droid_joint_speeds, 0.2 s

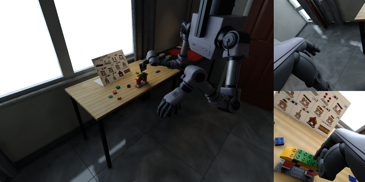R joints -10 11 119 -25 -94 65, 363 -411 151, 1 -2 -100, 39 -92 2, 0, tips 21 44 81, 20 46 124, 5 44 75, -11 40 66, -27 37 59. L joints 8 26 131 23 -99 17, 460 340 288, 0 0 -100, -100 0 0, 96, tips 15 12 123, 26 -105 124, 5 -106 125, -16 -106 122, -40 -102 103. Torso joints 533. Base. Camera 777 843 789, -23 -80 -55, -96 28 -1

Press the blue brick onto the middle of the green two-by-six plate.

[0.04, 0.02, 0.01, 0.06, -0.10, -0.04, 1.00, 0.000, 0.000, 0.000, 0.000, 0.000, 0.000, 0.000, 0.000, 0.000, 0.000, 0.000, 0.000, 0.000, 0.000, 0.000, 0.00, 0.00, 0.00, 0.00, 0.00, 0.00, 0.00, 0.000, 0.000, 0.000, 0.000, 0.000, 0.000, 0.000, 0.000, 0.000, 0.000, 0.000, 0.000, 0.000, 0.000, 0.000, 0.000, 0.000, 0.000, 0.00]
